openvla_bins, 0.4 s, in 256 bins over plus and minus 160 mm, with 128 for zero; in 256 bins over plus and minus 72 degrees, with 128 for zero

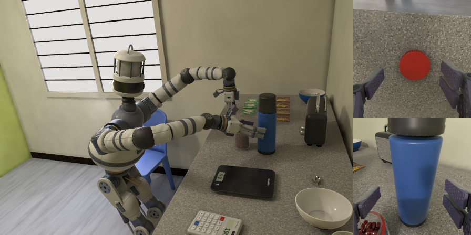R 344 46 1212, 97 13 22, 17 35 -92, 100. L 286 -5 1497, 11 92 37, 29 -39 88, 90. Camera 655, -10 -92 -38

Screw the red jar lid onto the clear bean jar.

68 129 155 129 135 125 213 130 131 131 127 121 126 191
